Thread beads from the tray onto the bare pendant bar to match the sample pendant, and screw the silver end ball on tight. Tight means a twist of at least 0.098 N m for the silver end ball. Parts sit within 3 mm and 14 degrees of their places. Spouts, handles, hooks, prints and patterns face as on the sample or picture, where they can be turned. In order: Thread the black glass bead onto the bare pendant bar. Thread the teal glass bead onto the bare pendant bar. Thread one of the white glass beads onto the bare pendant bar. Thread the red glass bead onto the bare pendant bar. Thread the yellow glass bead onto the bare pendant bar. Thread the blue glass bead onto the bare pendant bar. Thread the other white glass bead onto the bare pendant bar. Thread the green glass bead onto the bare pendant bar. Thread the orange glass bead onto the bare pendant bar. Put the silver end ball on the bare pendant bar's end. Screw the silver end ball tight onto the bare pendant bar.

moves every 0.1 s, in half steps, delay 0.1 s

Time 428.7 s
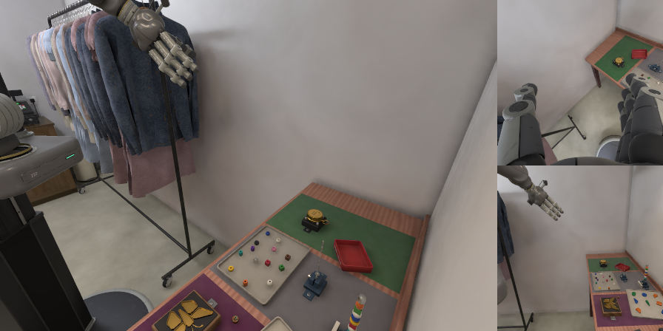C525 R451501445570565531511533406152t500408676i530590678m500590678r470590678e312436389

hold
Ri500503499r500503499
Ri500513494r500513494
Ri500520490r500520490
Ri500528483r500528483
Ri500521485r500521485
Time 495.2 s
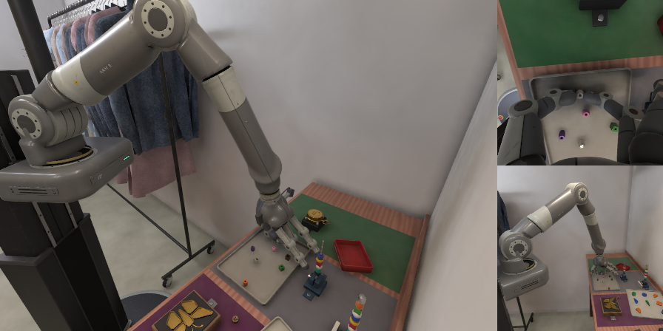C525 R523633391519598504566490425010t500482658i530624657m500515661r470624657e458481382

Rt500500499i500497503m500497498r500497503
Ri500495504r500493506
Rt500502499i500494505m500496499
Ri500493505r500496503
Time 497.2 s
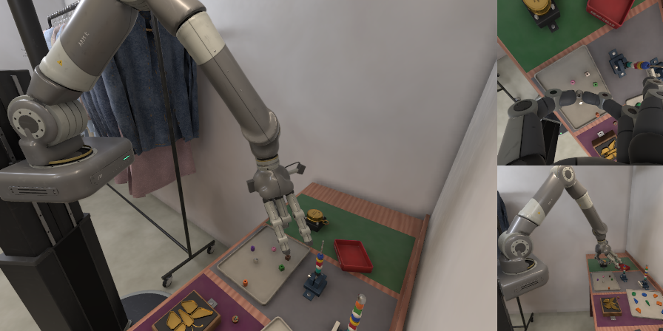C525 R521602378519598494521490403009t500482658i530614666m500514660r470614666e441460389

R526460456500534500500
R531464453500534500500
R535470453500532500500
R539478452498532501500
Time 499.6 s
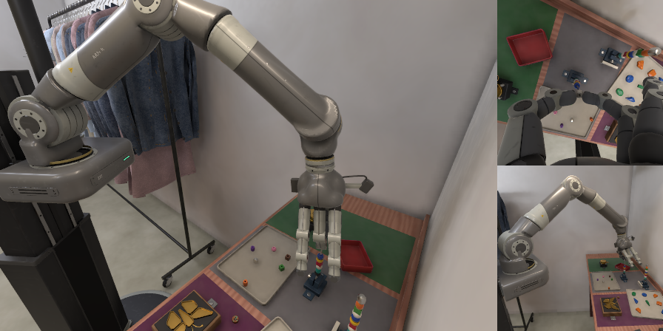C525 R543595352513598485462491408009t500482658i530614666m500514660r470614666e454475388

hold
R498508501
R498518501
R500532500
R500540500
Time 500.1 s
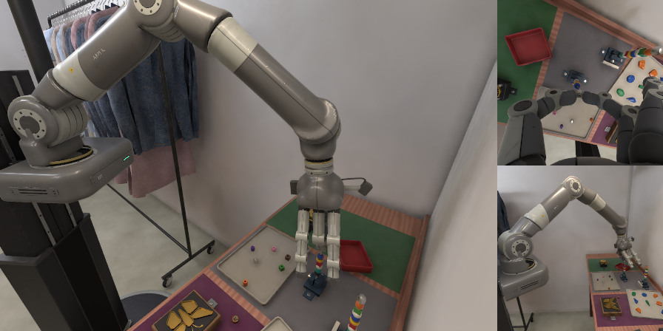C525 R543598352513598485462491408008t500482658i530614666m500514660r470614666e455476388

R500536500
R500522500m500498499
R500512500t500501500m500499500
Rt500499500m500501500
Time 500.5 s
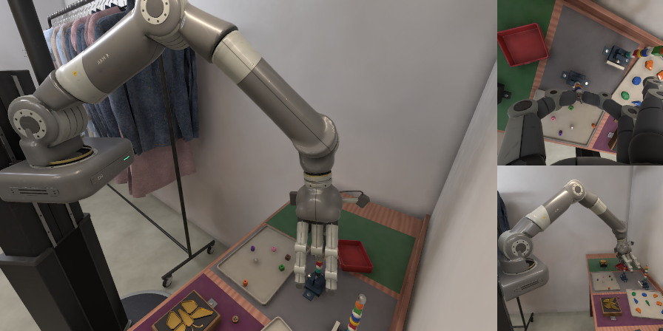C525 R543605352513598485462491408008t500482658i530614666m500514660r470614666e457479387

Rt500497500m500502500
Rt500496500m500504500
Rt500497500i500504497m500505500r500504497
Ri500508494r500508494
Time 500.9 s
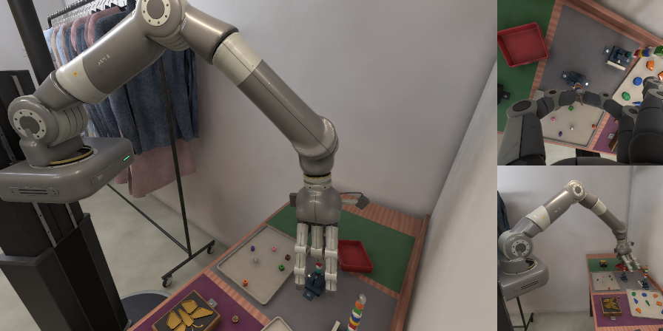C525 R543605352513598485462491408014t500479658i530614666m500516661r470614666e457480387

Ri500509493r500509493
Ri500507494r500506494
Rr500503497
Ri500502498r500503498
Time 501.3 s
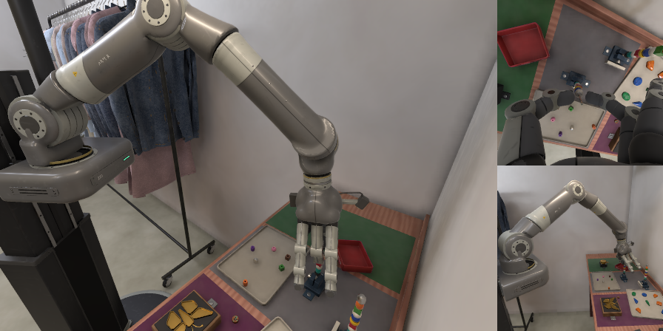C525 R543605352513598485462491408017t500478658i530623659m500519661r470622659e457480387

Ri500503497
hold
R498500501
R491500506501504502500
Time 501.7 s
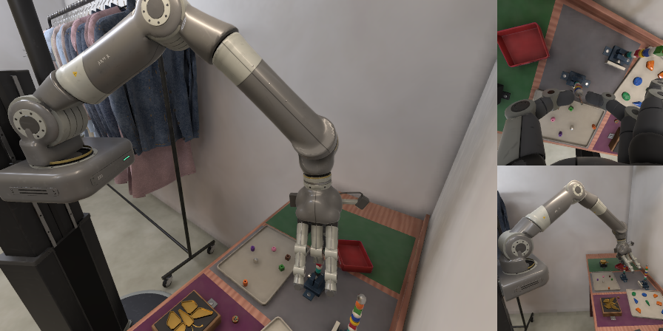C525 R543605352513598485462491408018t500478658i530622659m500519661r470624658e457479387

R480500511501508502500r500501499
R471508516501518502500
R466520519502528501500
R466528521503534503500r500502498
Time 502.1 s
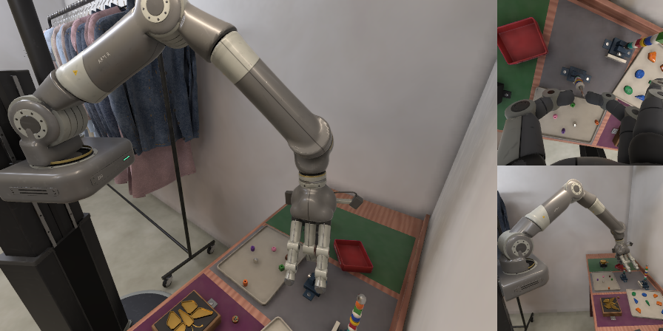C525 R538606355510598484453491412018t500478658i530622659m500519661r470623659e457478391

R466530521503534503500
R468530519503534503500
R468532519503534503500
R470534518505534503500r500503497
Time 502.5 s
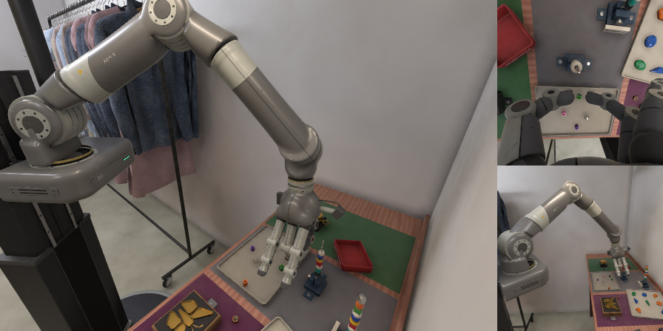C525 R530613359504599485431492428018t500478658i530622659m500519661r470623659e458481397

R470536518504534501500
R473538513504534501500
R477538514504532501500
R482536511502522501500
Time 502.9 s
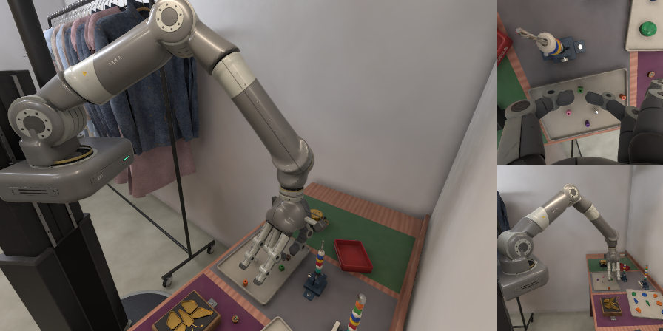C525 R524622363499599488414493449018t500478658i530622659m500519661r470623659e460484400

R489530505501512502500
R494516502
hold
hold
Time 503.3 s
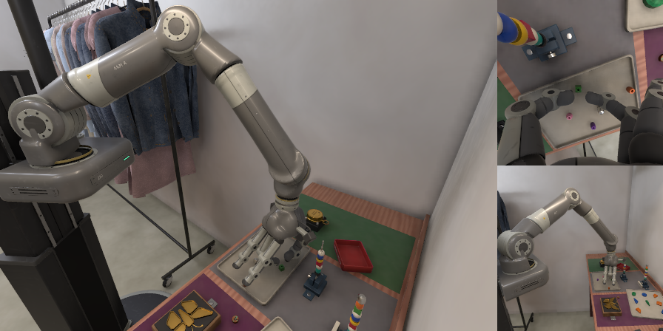C525 R521627364497599489410493456018t500478658i530622659m500519661r470622659e461487401

hold
R500508500e503502489
R500516500e506506490
R500518500e507512496
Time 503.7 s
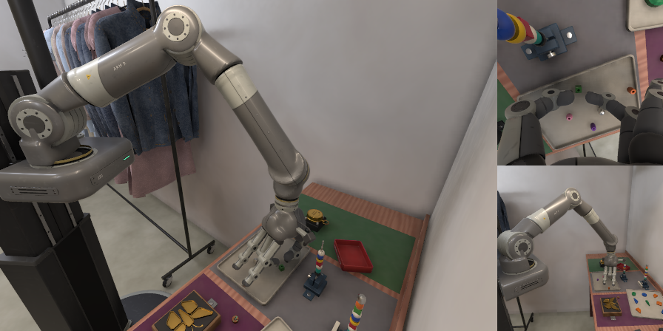C525 R521629364497599489411493456018t500478658i530622659m500519661r470622659e462488399

R501518502e506512498
R500516500e504510499
R500512500e504508499
R500506500e502504499
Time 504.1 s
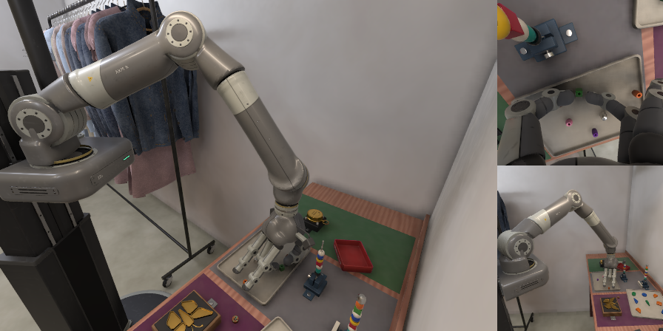C525 R521632364497599489411493456018t500478658i530622659m500519661r470622659e463490399

hold
hold
Rt500505500i500503498m500495500r500502498
Rm500494500
Rt500505500
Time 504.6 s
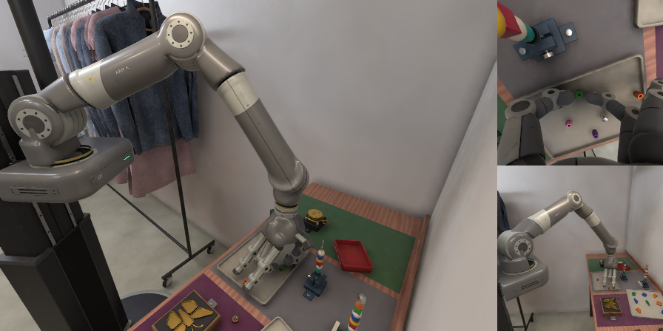C525 R521632364497599489411493456014t500480658i530623658m500517661r470622659e463490399

Rt500504500m500494500
Rt500504500m500494500
Rt500500499m500498498
Ri500495504m500498497r500500499
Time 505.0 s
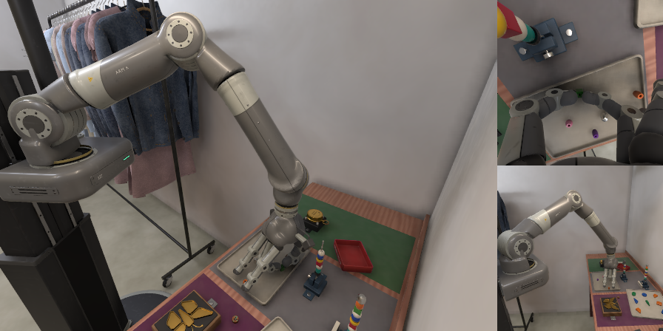C525 R521632364498599489411493456006t500483659i530625657m500513662r470621660e463490399

Ri500494505r500499501
Rt500502499i500494505m500497499r500499501
Ri500495504m500497500
Ri500495504r500499500
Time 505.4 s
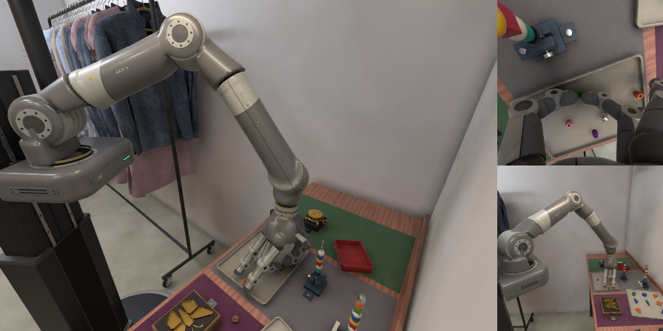C525 R521632364497599489411493456006t500483658i530619662m500512659r470619662e463490399

R500500500
R500492500i500497503
R500480500i500498502r500496503
R501468498
